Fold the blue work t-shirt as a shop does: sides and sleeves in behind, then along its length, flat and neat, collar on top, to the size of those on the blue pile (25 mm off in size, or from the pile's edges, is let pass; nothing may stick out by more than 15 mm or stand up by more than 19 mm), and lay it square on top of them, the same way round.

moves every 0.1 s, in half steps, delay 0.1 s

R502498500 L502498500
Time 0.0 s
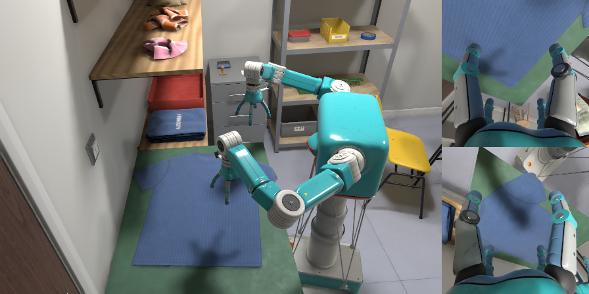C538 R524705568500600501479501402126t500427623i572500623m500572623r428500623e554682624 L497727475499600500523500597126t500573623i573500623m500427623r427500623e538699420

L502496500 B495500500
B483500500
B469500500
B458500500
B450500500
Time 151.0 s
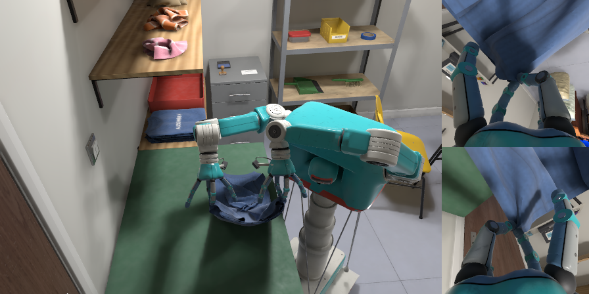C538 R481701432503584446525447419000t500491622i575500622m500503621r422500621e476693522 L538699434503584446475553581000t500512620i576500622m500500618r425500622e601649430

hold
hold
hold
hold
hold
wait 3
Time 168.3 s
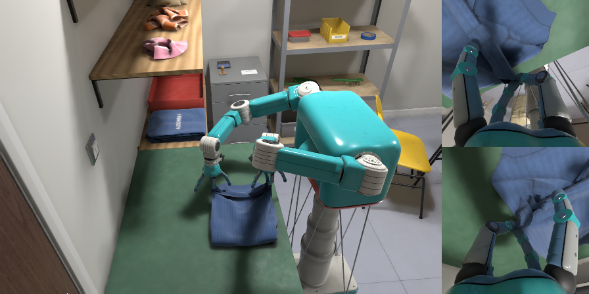C538 R477765516501599487526487404000t500491622i575500622m500502620r422500621e513712585 L539764517501599486474514596000t500512620i576500622m500501618r425500622e528678461

hold
Le496518492
Re500500500 Le493546480
Le493566476
Le495566474
Re498498504 L502498500500500500500e503568480
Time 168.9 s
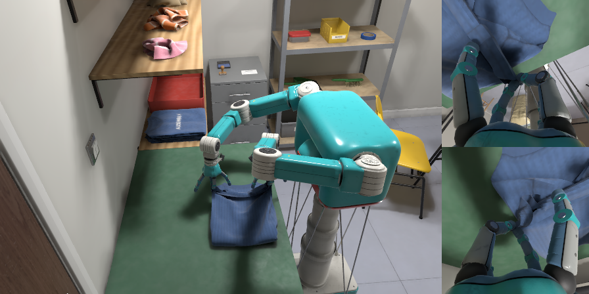C538 R477765516501599487526487404000t500491622i575500622m500502620r422500621e513711585 L539764517501599486474514596000t500512620i576500622m500501618r425500622e527687458

R502496502 Le505572482
Le509568486
R502498502498500500500 L502498502e508550494
R502500506 L502502506
R500504512 L502504512
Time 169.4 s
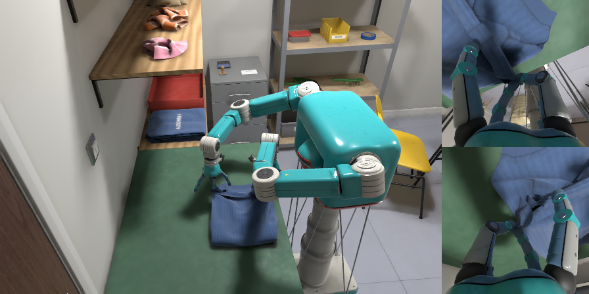C538 R477765516501599486526486404000t500491622i575500622m500502620r422500621e513711586 L539764517501599486474514596000t500512620i576500622m500501618r425500622e528704453

R501506514 L502506512
R501508514 L501508514
R501510516 L501512516
R501512518 L501512518
R499512518 L501512518500498500500
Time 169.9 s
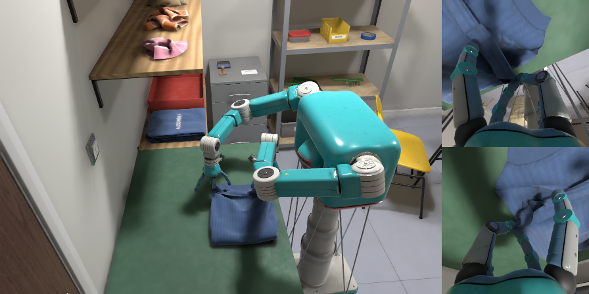C538 R477768519501599486526486405000t500491622i575500622m500502620r422500621e514713589 L539767521501599486474514596000t500512620i576500622m500501618r425500622e529706457

R499512516500502500500 L501512516
R501512516 L499512516
R501510514 L499510514
R501510514 L501510514
R502508512 L502508512
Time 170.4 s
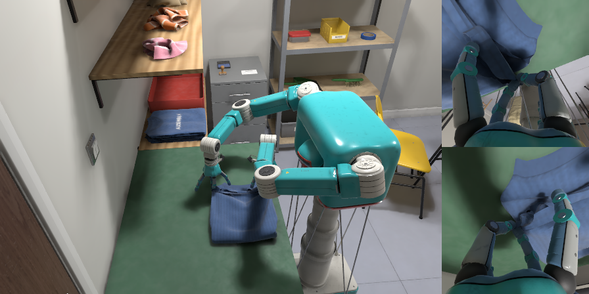C538 R477772524501599486526486404000t500491622i575500622m500502620r422500621e515715592 L539771525501599486474514595000t500512620i576500622m500501618r425500622e531708462

R502504508 L502506510e508516506
R502500504 Le506516500
R502498502
hold
hold
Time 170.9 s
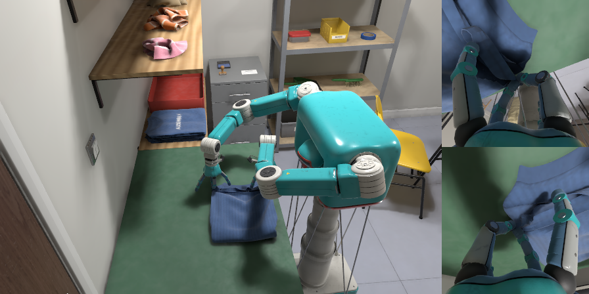C538 R477774526501599486526486404000t500491622i575500622m500502620r422500621e516716594 L539773527501599486474514595000t500512620i576500622m500501618r425500622e533710463

hold
hold
hold
hold
hold
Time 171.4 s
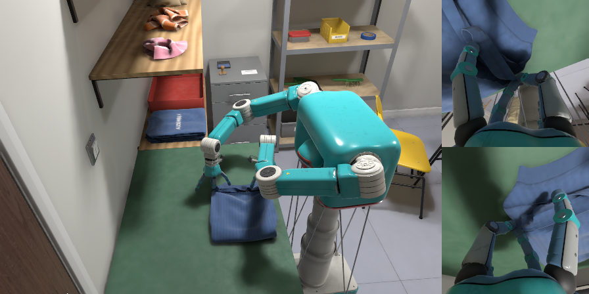C538 R477775526501599486526486404000t500491622i575500622m500502620r422500621e516716594 L539773527501599486474514595000t500512620i576500622m500501618r425500622e533710463

hold
hold
hold
R502500504502500500500 L502500504502500500500
R502504510506498500500 L500502508506500500500
